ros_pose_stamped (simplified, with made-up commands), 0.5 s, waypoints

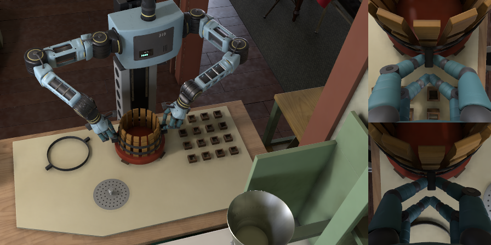R 387 -319 973, 9 41 -91, 98 -18 2, 6, tips 18 -8 129, 19 14 130, -19 5 130, -19 -4 130. L 432 -68 973, -7 -42 -91, -98 18 -1, 6, tips 19 10 130, 19 -12 130, -19 -4 130, -19 5 130. Base. Camera 1536 -658 2455, -56 34 -76, 44 89 7
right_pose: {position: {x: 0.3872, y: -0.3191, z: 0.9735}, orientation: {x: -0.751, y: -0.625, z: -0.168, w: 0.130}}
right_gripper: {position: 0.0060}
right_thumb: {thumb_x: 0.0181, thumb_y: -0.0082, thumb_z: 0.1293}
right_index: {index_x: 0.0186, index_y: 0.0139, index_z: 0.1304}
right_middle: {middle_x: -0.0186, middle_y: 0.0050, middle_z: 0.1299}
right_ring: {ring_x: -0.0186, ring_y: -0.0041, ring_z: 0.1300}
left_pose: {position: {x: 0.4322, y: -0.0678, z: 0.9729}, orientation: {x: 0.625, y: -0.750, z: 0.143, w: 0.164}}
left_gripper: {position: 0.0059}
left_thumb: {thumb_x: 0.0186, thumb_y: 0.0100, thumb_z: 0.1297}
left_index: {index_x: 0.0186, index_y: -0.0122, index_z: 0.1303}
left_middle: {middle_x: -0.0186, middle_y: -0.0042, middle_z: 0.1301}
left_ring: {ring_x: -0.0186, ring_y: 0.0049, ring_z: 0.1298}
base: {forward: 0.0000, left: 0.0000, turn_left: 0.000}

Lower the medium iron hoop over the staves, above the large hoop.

right_pose: {position: {x: 0.3872, y: -0.3196, z: 0.9715}, orientation: {x: -0.751, y: -0.625, z: -0.169, w: 0.130}}
right_gripper: {position: 0.0000}
right_thumb: {thumb_x: 0.0182, thumb_y: 0.0179, thumb_z: 0.1132}
right_index: {index_x: 0.0186, index_y: -0.0275, index_z: 0.0989}
right_middle: {middle_x: -0.0186, middle_y: -0.0335, middle_z: 0.0961}
right_ring: {ring_x: -0.0186, ring_y: 0.0342, ring_z: 0.0952}
left_pose: {position: {x: 0.4319, y: -0.0681, z: 0.9709}, orientation: {x: 0.625, y: -0.750, z: 0.142, w: 0.164}}
left_gripper: {position: 0.0000}
left_thumb: {thumb_x: 0.0186, thumb_y: -0.0162, thumb_z: 0.1136}
left_index: {index_x: 0.0186, index_y: 0.0298, index_z: 0.0954}
left_middle: {middle_x: -0.0186, middle_y: 0.0345, middle_z: 0.0951}
left_ring: {ring_x: -0.0186, ring_y: -0.0322, ring_z: 0.0961}
